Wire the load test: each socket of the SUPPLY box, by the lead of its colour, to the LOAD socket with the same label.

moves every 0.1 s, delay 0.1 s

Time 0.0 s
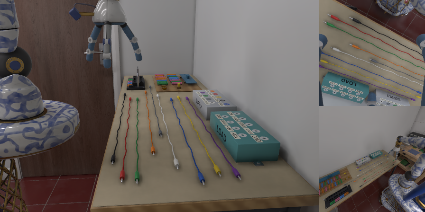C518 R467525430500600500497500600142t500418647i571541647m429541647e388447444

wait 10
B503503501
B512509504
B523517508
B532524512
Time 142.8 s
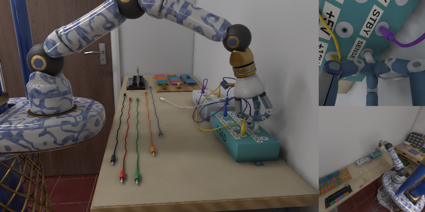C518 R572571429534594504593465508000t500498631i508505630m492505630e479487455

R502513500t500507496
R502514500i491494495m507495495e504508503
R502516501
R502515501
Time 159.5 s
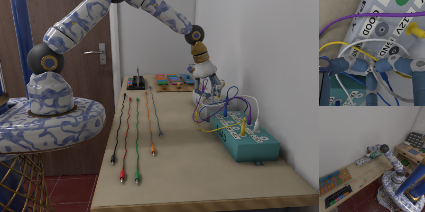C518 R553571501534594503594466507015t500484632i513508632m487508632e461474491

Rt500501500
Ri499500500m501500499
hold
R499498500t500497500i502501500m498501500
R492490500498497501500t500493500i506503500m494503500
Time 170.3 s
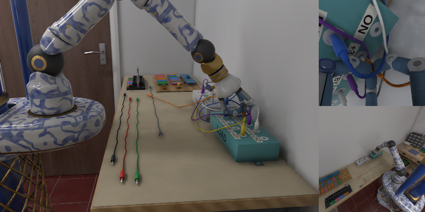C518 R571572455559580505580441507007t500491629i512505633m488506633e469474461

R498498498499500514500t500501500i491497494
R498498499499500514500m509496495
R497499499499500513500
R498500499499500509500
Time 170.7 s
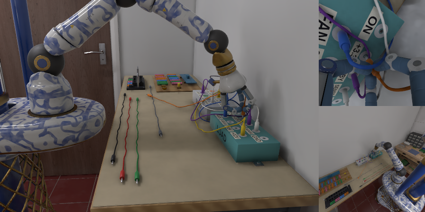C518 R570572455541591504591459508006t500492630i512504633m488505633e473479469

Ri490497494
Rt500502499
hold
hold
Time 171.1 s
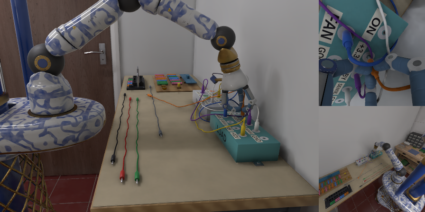C518 R569572455534594503594466508006t500492630i512504633m488505633e475482470

Rm510496494
hold
hold
hold
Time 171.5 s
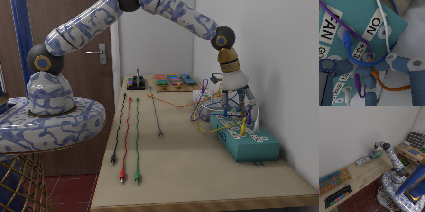C518 R569572455534594503594466508006t500492630i512504633m488505633e475482470

hold
hold
hold
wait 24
R500498500
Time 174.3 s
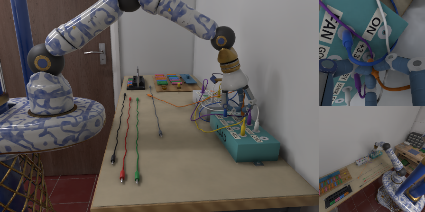C518 R569572455534594503594466508006t500492630i512504633m488505633e475482470

R500497501
R500496501
R500496501
R504498503
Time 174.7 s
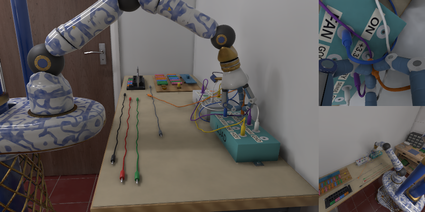C518 R569571455534594503594466508006t500492630i512504633m488505633e475481470

R508500506
R510501507
R511500508
R511500509
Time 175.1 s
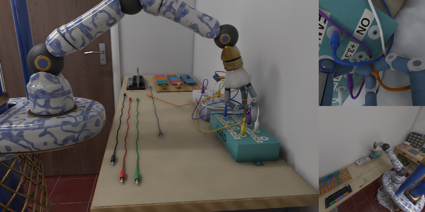C518 R573571458534594503594466508006t500492630i512504633m488504633e476484471

R512500509
R512500508
R511499508
R506500505
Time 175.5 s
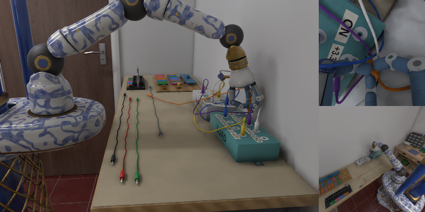C518 R578571461534594503594466508006t500492630i512504633m488504633e479488472

R501500501
R491499493
R482498487
R477498484
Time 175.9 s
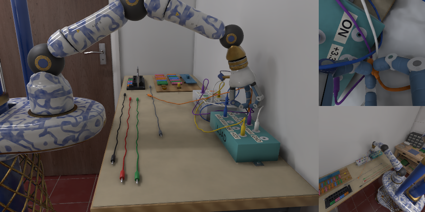C518 R576571460534594503594466508006t500492630i512504633m488504633e479488472

R478498484e489483497
R487499490
hold
R500500500
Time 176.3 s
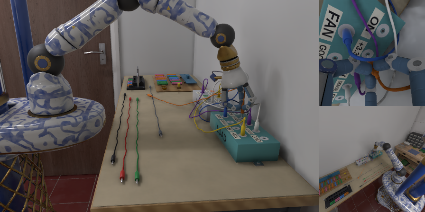C518 R569570455534594503594466508006t500492630i512504633m488504633e474481470

hold
hold
R500500499500500496500
R501500499499500493500
R500499499499500494500
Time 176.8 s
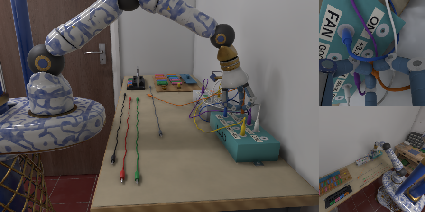C518 R569571455536593503593464508006t500492630i512504633m488504633e474480470

hold
hold
hold
R500500501
R499501501
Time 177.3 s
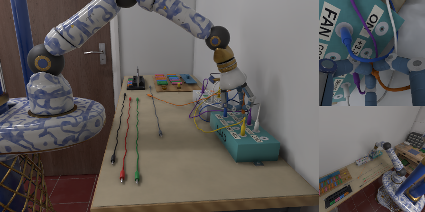C518 R570570455541591502591459509006t500492630i512504633m488504633e472478470

R499502501
R499502501
R500503501
R500503500
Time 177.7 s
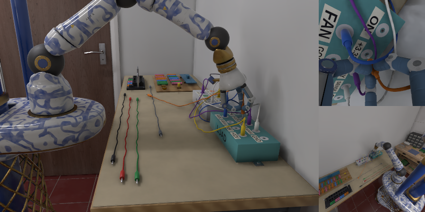C518 R569571455541591502591459509006t500492630i512504633m488504633e472478470

R500502500
R500501500
hold
hold
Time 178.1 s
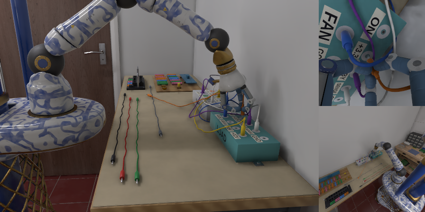C518 R569572455541591502591459509006t500492630i512504633m488504633e473479470

R500500499500495500500
R500500499500489500500
R500500498501485500500
R500500499501482500500
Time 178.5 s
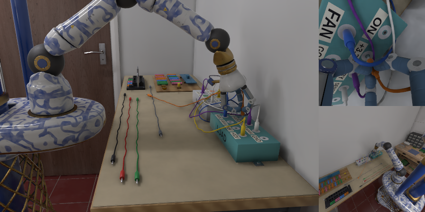C518 R569572455541591505590459516006t500492630i512504633m488504633e473479468

R500500498500480500500
R500500498500480500500
R500500499501480500500
R500500499501481500500
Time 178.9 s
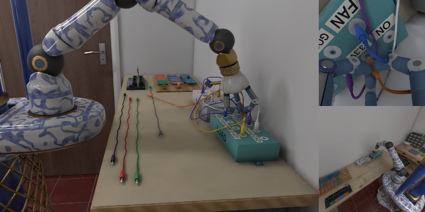C518 R569572455538591516582459540006t500492630i512504633m488504633e474480459

R500500499500484500500
R500500499500487500500
R500500500501492500500
hold
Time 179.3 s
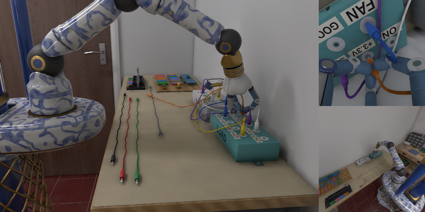C518 R569572455532591525570459559006t500492630i512504633m488504633e476483453

R500500500
hold
R500500500499500500500t500503499i488496493m511496493
R502499500497500503500t500506496i484493488m516493488
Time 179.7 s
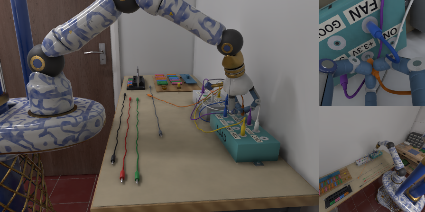C518 R569572455532591526568459560006t500492630i512504633m488504633e476483452

R503499500496500506500t500507496i483493487m517493487
R503501500497500505500i482493487
R501503500m517492486
R500504500
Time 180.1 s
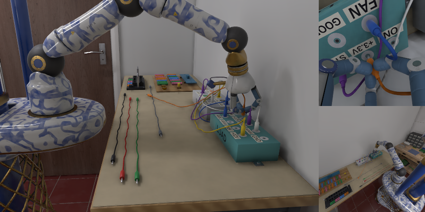C518 R570572455526594523570465562006t500492630i512504633m488504634e478486455

R500505500
R500506499
R500507499
hold
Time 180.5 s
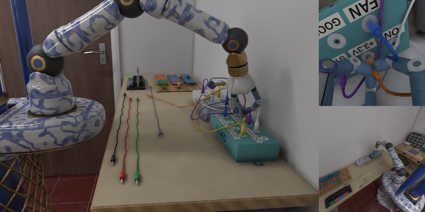C518 R570573455526594522570466562006t500493629i511505634m488505634e479487455

R500503500
hold
hold
R500501500t500505497i484492488m516493488
R500500500t500499500i491496493m509497493
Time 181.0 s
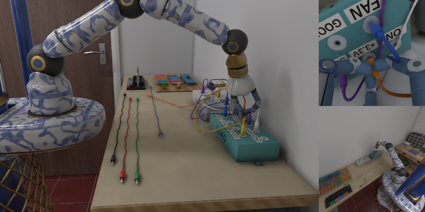C518 R570574455526594522570465562006t500493629i511505634m488505634e479487455

R500497500t500493502i500501497m500502497
R501493500t500491503i503503499m497504499
R501489501i503505500m497505500
R501489501t500502501i500502500m500502500
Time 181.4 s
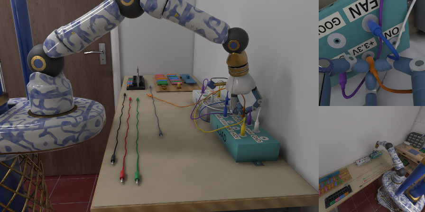C518 R570572455526594522570466562013t500485632i513507632m487507632e479487455

R500492501t500505501m500501500
R500496500t500505500
R500498500t500505500
Rt500505500
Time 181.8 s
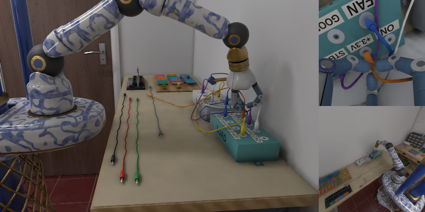C518 R570569455526594522570466562012t500489633i513508633m486508632e478485455

Rt500504500
Rt500505500i501500500
Rt500505500
Rt500505500
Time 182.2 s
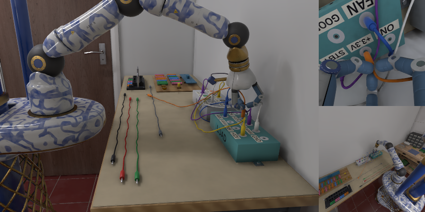C518 R570569455526594522570466562008t500495633i513508632m486508632e478485455

R501503500t500501498i498499499m502499499
R501506501t500504496i493496497m506496497
R501508501t500501499i496498500m504498500
R501509501t500498502i497498501m503498501
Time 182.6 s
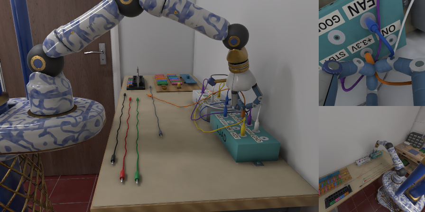C518 R570571455526594522570466562002t500498630i511506631m489506631e478486455

R501510501i497498501m503498501
R501513501i500500501
R501516501m504497501
R501518501t500500501i496498498m504498498
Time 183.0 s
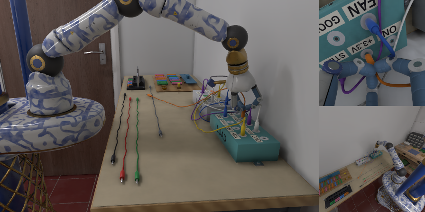C518 R570571455527594522570465562001t500498629i510506632m490506632e478486455

R501518501i495497498m504497497
hold
R501512501t500496503i497497500m503497499
R501507501t500490504i500499501m499499501
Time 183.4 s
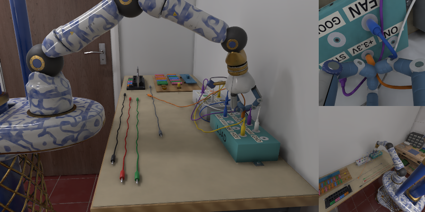C518 R570572455528594522570465562001t500499628i511507631m490507631e478486455

R501503501t500486505i503500502m497501502
R501499501t500486505i503501502e501500505
R501497501t500488505i503502502m497502502
R500496501t500494503i501501501
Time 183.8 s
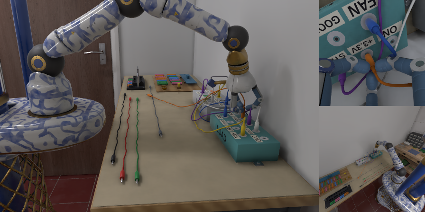C518 R571571455526594522570466562013t500486632i513507632m487507632e478486455

Rt500500501
Rt500502499
hold
hold
R500497500
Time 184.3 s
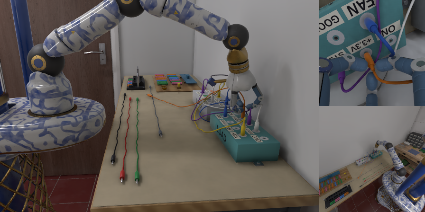C518 R570571455526594522570466562015t500484633i513508633m486508633e478486456

R500495500t500503500i497498500m503498500
R500496500t500505500i495497500m505497500
hold
Rt500505500i495497499m505497499
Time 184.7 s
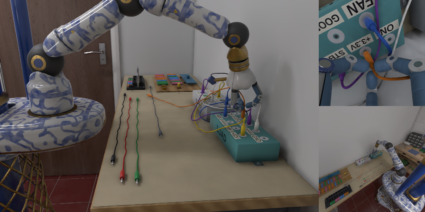C518 R570569455526594522570466562008t500488633i510506633m490506633e478485456

Rt500504500i495497499m505497499
Rt500505500i495497500m505497500
Rt500505500i495497500m505498500
R500504500t500505500i499500499m501500499
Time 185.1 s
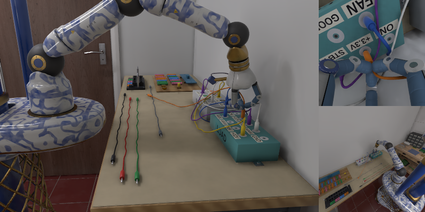C518 R570569455526594522570466562000t500493633i508504634m492504634e478485456

R500509500t500506499i499500498
R500512500t500502499i496498498m504498498
R500513500t500505496i490493493m510493493
R501515501t500508493i484489488m516490488
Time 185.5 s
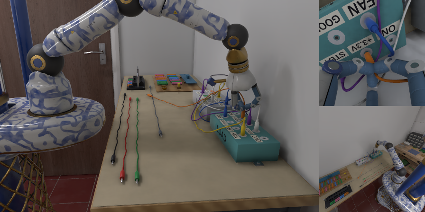C518 R570570455527594522570465562000t500496632i507506633m492505633e478486456

R501518501t500512490i481487483m519488483
R501519501i482488485
R501519500m517488486
R501519501t500511492i483488486
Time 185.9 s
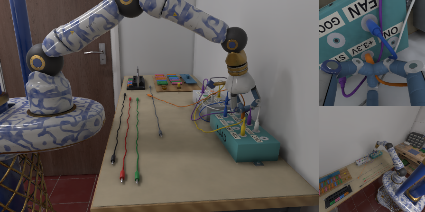C518 R570572455528594522570465562000t500497630i505505631m494505631e479486456

Rm517489486
R501514501t500506496i488491491m512492491
R501508501t500496500i499497498m501498498
R501503501t500489502i507502501m494502501
R501497501t500488503i508503502m492504502
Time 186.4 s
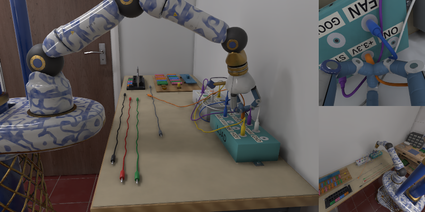C518 R570572455527594522570465562000t500496630i506505630m494504631e479486456

R501495500i509504503m493504503
R500495500
R500497500t500499500i502501501m499501500
R500498500t500501500i499499500
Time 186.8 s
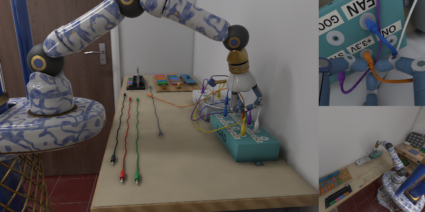C518 R570571455526594522570466562016t500484633i514508632m486508633e478486456

Rm501500500
hold
R499499500t500497500i502502500m497501500
R492491500498498501500t500493500i506503500m494503500
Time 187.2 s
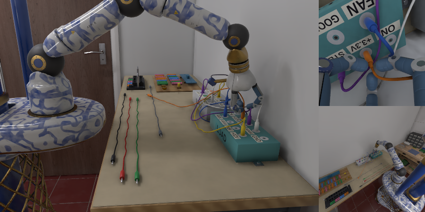C518 R570570455526594522570466562015t500485633i514508632m486508633e478486456

R483481499495496502500i505503500m495503500
R471471500492492503500
R461466501489488505500
R452470504485485507500
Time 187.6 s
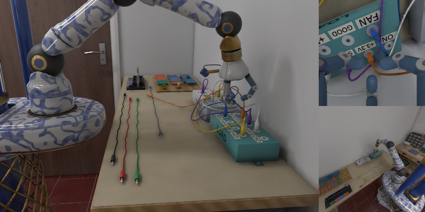C518 R561561455522596516565473571027t500478633i519511632m481511633e473478458

R448478506482483508500
R445487508480481509500
R444495509479480510500
R444506510479480510500
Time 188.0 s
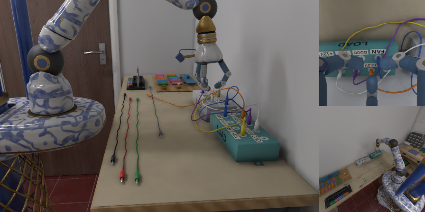C518 R538553456511599494546501589028t500478633i519511632m481511633e458464466

R445515510480480509500
R448523509481481509500
R451530509482483509500
R455537508483484508500e493503525
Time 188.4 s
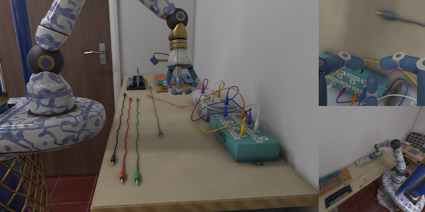C518 R515561459505595468517531594028t500478633i519511632m481511633e445457474

R460540507484485507500
R470539506487488506500
R482535504491491505500
R491529502495494503500
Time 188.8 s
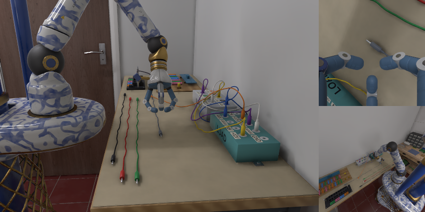C518 R500577461505586449495551586028t500478633i519511632m481511633e445460485

R496521500497497501500
R499511500
hold
hold
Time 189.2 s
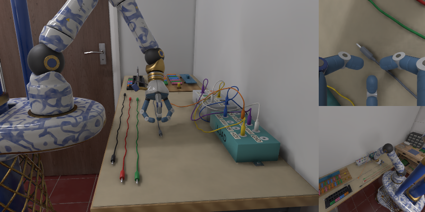C518 R499585461506584446491554583028t500478633i519511632m481511633e449465492

hold
hold
R501502497
R501504493500500501500
R502506490
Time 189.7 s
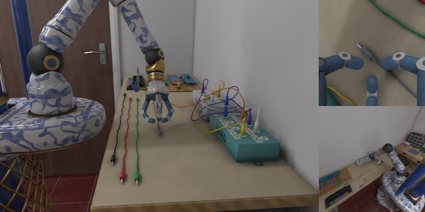C518 R499585460506584446491554584028t500478633i519511632m481511633e450465492

R503507488500501500500
R503508487
R502509487499501500500
R501508491
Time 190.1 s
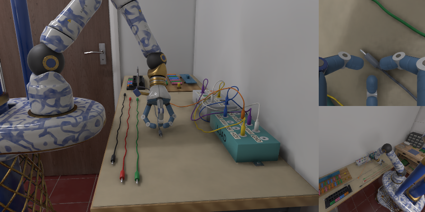C518 R500589455505584446492554584028t500478633i519511632m481511633e453467491

R501507495
R500508498
R500509499
R500506500
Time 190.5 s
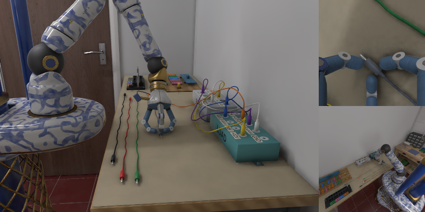C518 R500592453505584445492555583027t500478633i519510632m481510632e456470492

Rt500506500i496500501m504500501
Ri496500501
Rt500505500m504500501
Rt500504500i495500501m505500501
